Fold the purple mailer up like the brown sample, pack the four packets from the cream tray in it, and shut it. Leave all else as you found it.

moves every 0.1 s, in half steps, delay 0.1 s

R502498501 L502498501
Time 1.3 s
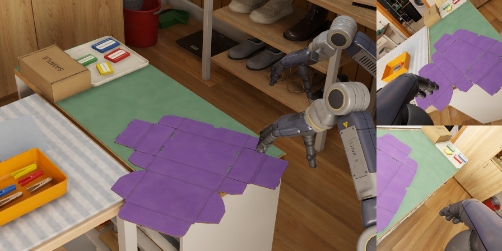C536 R575737624500600500418500557096t515488623i521606624m504606625r487607622l472604602e657732593 L561722531500600500582500443096t515512623i521394624m504394625r487393622l472396602e597720458

B500498501
B501494505
R504500501 B503489511
L505498503 B505483516
B506477521
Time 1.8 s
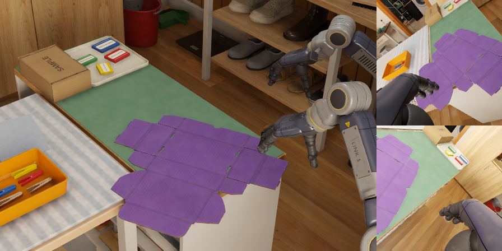C536 R574737624500600500416500555096t515488623i521606624m504606625r487607622l472604602e657731595 L562722532500600500584500445096t515512623i521394624m504394625r487393622l472396602e599720459

B507472526
B509467530
B511462535
B512457539
B513453543
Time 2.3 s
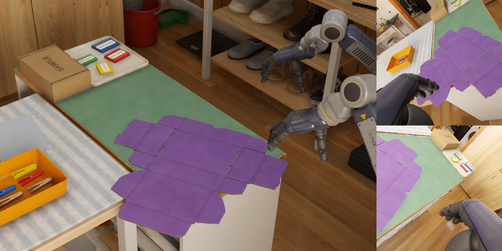C536 R569737630500600500411500545096t515488623i521606624m504606625r487607622l472604602e655732609 L568722536500600500589500455096t515512623i521394624m504394625r487393622l472396602e612720467

B515450547
B516446551
B517443553
B518440556
B519437558
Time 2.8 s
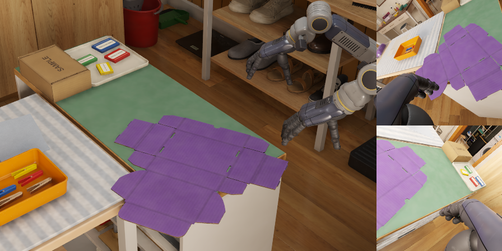C536 R560737637500600500404500527096t515488623i521606624m504606625r487607622l472604602e648731633 L577722545500600500596500473096t515512623i521394624m504394625r487393622l472396602e632720485

B519435560
B520434562
B520432563
B521431564
B521432564
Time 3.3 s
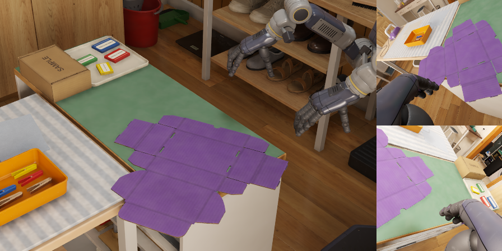C536 R546737644500600500400500503096t515488623i521606624m504606625r487607622l472604602e634731660 L585722559500600500600500497096t515512623i521394624m504394625r487393622l472396602e653720513

B521432564
B520432563
B520433562
B520435561
B519437559
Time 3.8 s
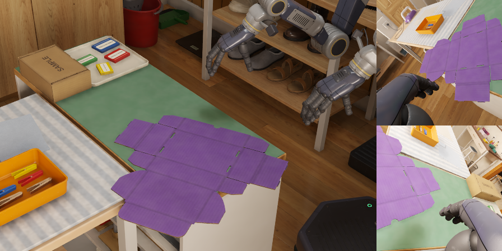C536 R532737647500600500402500479096t515488623i521606624m504606625r487607622l472604602e612731684 L590722574500600500598500522096t515512623i521394624m504394625r487393622l472396602e667720546

B518439557
B517442554
B516445551
B515449548
B514453544
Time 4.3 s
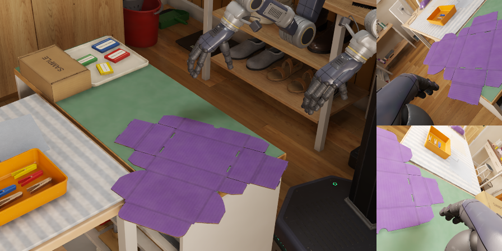C536 R518737647500600500409500458096t515488623i521606624m504606625r487607622l472604602e589731700 L591722588500600500591500542096t515512623i521394624m504394625r487393622l472396602e672720577

B512457540
B511461536
B509466532
B508471527
B506476522
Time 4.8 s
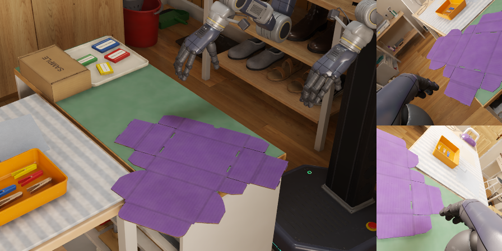C536 R510737645500600500416500446096t515488623i521606624m504606625r487607622l472604602e571731708 L590722596500600500584500554096t515512623i521394624m504394625r487393622l472396602e672720599

B505481517
B503487511
B502493506
hold
hold
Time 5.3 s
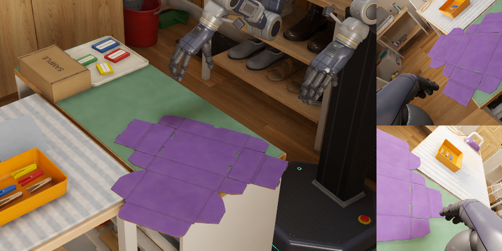C536 R506737644500600500419500442096t515488623i521606624m504606625r487607622l472604602e564732711 L589722600500600500581500558096t515512623i521394624m504394625r487393622l472396602e671720608

hold
hold
hold
hold
Rt511507502i500505498m500502500
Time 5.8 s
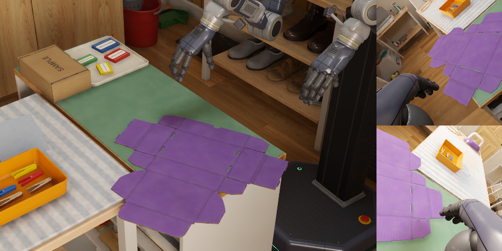C536 R507737644500600500419500442096t515488623i521606624m504606625r487607622l472604602e564732711 L589722599500600500581500558096t515512623i521394624m504394625r487393622l472396602e671720608

Rt543532499i502515493m500510498r500506498l499501499
Rt559563483i504530481m500524494r498514495l496506496
Rt545585463i505529479m500538483r496528485l492513489
Rt501587453i504524478m500535480r496530480l491515487
Rt484556466m501517488l492513487
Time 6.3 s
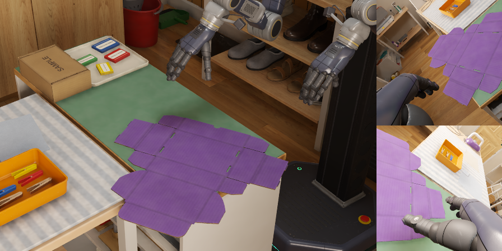C536 R507737644500600500419500442062t580561600i525635606m504639615r485628612l467611598e564732711 L589722599500600500581500558096t515512623i521394624m504394625r487393622l472396602e671720608

Rt482524486i501503496m501508492r499507494
Rt492505499i501500500m500498502r499499500l497504495
Rt494496507i501491509m500461520r500483512l499501498
Rt490489513i502481515m500407509r504431517l504467515
Rt482483515i502475517m501396463r507401483l513428500
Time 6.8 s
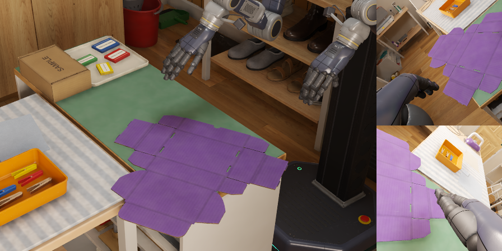C536 R507737644500600500419500442018t558598581i527636606m504628621r483631609l461617592e564732711 L589722599500600500581500558096t515512623i521394624m504394625r487393622l472396602e671720608

Rt477482511i502483510m501432442r506418449l516423467
Rt483489506i501490505r503464442l507453452
Rt491495501i500494502l505490463
Rt498497501m500500493l503501486
Rt500498500m500501495r500501497l501501495
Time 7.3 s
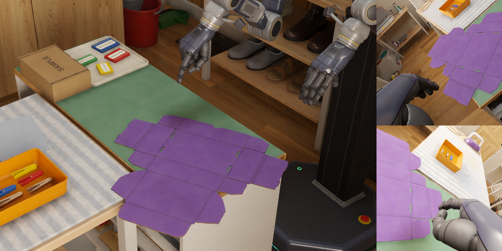C536 R507737644500600500419500442000t533580594i529611621m505539569r490537561l477537557e564732711 L589722599500600500581500558096t515512623i521394624m504394625r487393622l472396602e671720608

Lt511493502i500495498m500498500
Rm500501498 Lt543468499i502485493m500490498r500495498l499499499
Lt559437483i504470481m500476494r498486495l496494496
Lt545415463i505471479m500462483r496472485l492487489
Lt501413453i504476479m500465480r496470480l491485487
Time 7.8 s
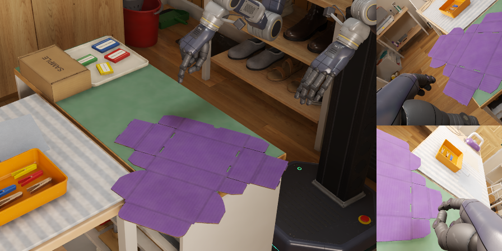C536 R507737644500600500419500442000t533578595i529610621m505540564r490538559l478537554e564732711 L589722599500600500581500558081t568470617i524372613m504376622r486383618l470394601e671720608

Lt484444467i502489488m500483488l492487487
Lt482476486i501497497m500492492r499493494l495492492
Lt489494499i501500500m501502501
Lt494504507i501509509m501539520r501521515l499499499
Lt490511513i502520516m501593509r503567518l504535517
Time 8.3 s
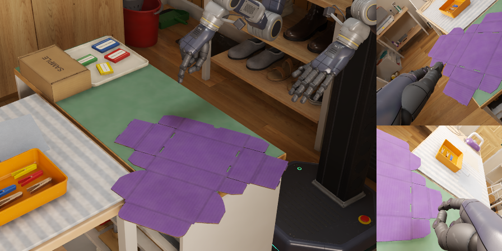C536 R507737644500600500419500442000t533578595i529610621m505540564r490538559l478537554e564732711 L589722599500600500581500558029t559400577i527359601m504351607r483360602l461379588e671720608

Lt483518515i502522516m501603464r506598483l514575503
Lt479518513i502517511m501568443r506578447l516578469
Lt483509504i501511506r503536441l507547450
Lt491502498i500509504r501505468l505511464
Lt497502500i500504502m500500493l504500489
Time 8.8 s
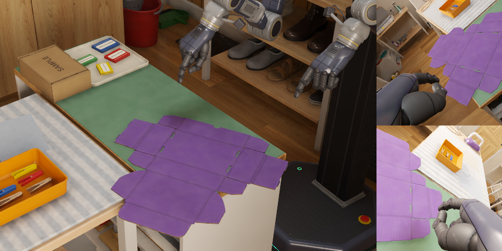C536 R507737644500600500419500442000t533578595i529610621m505540564r490538559l478537554e564732711 L589722599500600500581500558000t534419595i529386620m506461570r490463564l476464562e671720608

R499496502 L500498500t500504502i499503501m500499495r500500497l501499496
R483472485500496500500 L487488472499510502500t500504502m500499496l501499498
R463444466498494501500 L467472438499524502500l500500498
R450432454498492501500 L456470416499530504500l500500499
R443436448498490501500 L455478412498532506500
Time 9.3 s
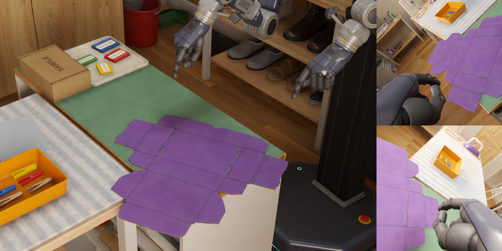C536 R501729638500600499421499439000t533578595i529610621m505540564r490538559l478537554e559727706 L584718590499600500588500548000t533422595i528390622m506460564r490463559l478463555e669716603

R439446447497488503500 L456486414497532505500
R439456447497488503500 L455490418497530505500e477462461
R440466445497488503500 L455496420497530503500
R438478443495490503500 L455504420497530503500
R437492442495490503500 L456522422498530506500
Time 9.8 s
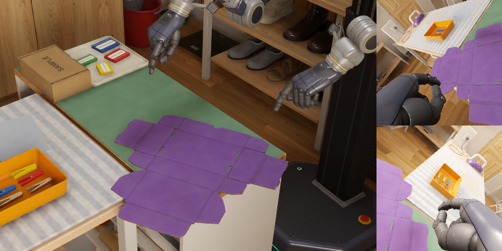C536 R484717622498600498428497431000t533578595i529610621m505540564r490538559l478537554e545710693 L571716565496600500598504520000t533422594i528390622m506460564r490463559l478463554e663706592

R436502444497488505500 L457540427498528506500
R443516450497490505500 L473534454497518503500
R451528456495492503500 L491512485
R462532465495492503500
R478520482
